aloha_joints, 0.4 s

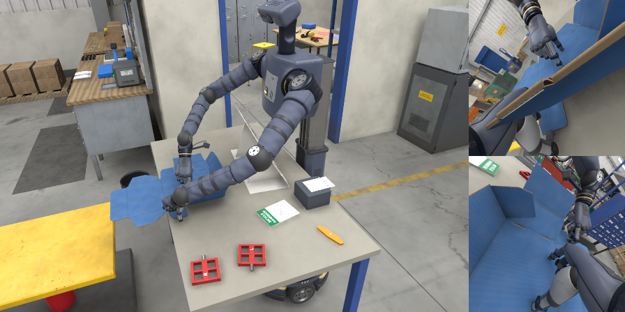R joints 59 19 -91 72 80 -36 -25, 529 29 835, 1 0 -100, 29 96 0, 60, tips 13 -4 125, 13 96 126, 6 45 63, -10 43 56, -22 42 51. L joints 56 31 -78 46 123 -49 -93, 615 200 826, 13 -9 -99, -20 97 -12, 31, tips 15 -15 107, 16 -78 108, 6 -43 74, -10 -41 66, -21 -39 59. Torso joints 799. Base. Camera 634 1272 1720, -22 -83 -51, -96 28 -5
[0.974, 0.546, -1.366, 0.807, 2.140, -0.857, -1.619, 0.32, 0.015, -0.015, 0.107, 0.016, -0.078, 0.108, 0.006, -0.043, 0.074, -0.010, -0.041, 0.066, -0.021, -0.039, 0.059, 1.034, 0.325, -1.591, 1.251, 1.398, -0.626, -0.442, 0.63, 0.013, -0.004, 0.125, 0.013, 0.096, 0.126, 0.006, 0.045, 0.063, -0.010, 0.043, 0.056, -0.022, 0.042, 0.051, 0.799, 0.000, 0.000, 0.000]

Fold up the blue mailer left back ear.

[1.014, 0.569, -1.377, 0.880, 2.109, -0.860, -1.530, 0.30, 0.016, -0.017, 0.107, 0.015, -0.078, 0.108, 0.006, -0.043, 0.074, -0.010, -0.041, 0.066, -0.021, -0.039, 0.059, 0.994, 0.302, -1.596, 1.175, 1.435, -0.615, -0.516, 0.47, 0.015, 0.014, 0.126, 0.015, 0.080, 0.128, 0.006, 0.045, 0.063, -0.011, 0.043, 0.056, -0.022, 0.042, 0.051, 0.798, 0.000, 0.000, 0.000]
